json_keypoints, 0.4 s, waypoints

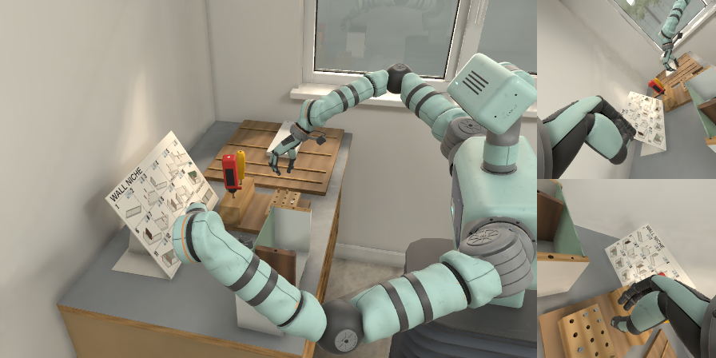R 566 -249 211, 0 1 -100, 90 45 1, 20, tips 13 23 105, 20 55 106, 6 56 105. L 618 269 356, 21 -36 -91, -45 79 -42, 0, tips 18 -37 67, 14 -40 105, 5 -37 63. Base. Camera 303 909 912, 22 -82 -52, -97 -25 -2
{"right": {"points": [565.9, -249.3, 331.0, 548.4, -257.5, 210.9, 584.0, -239.8, 211.1], "thumb": [12.8, 23.1, 105.0], "index": [20.4, 55.4, 105.5], "middle": [5.6, 55.5, 105.4]}, "left": {"points": [592.4, 312.2, 464.9, 613.6, 276.4, 351.9, 622.5, 260.6, 360.3], "thumb": [17.9, -36.9, 67.4], "index": [14.4, -40.3, 104.7], "middle": [4.7, -36.7, 63.0]}, "base": [0.0, 0.0, 0.000]}

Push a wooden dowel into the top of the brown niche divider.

{"right": {"points": [573.0, -335.1, 308.7, 554.6, -341.3, 188.6, 591.6, -326.9, 188.8], "thumb": [12.7, 23.2, 105.0], "middle": [5.6, 55.6, 105.3]}, "left": {"points": [592.5, 311.7, 464.9, 613.6, 276.0, 351.9, 622.6, 260.2, 360.3], "thumb": [17.9, -36.9, 67.2], "index": [14.3, -40.0, 104.8], "middle": [4.7, -36.2, 63.5]}, "base": [0.0, 0.2, 0.000]}
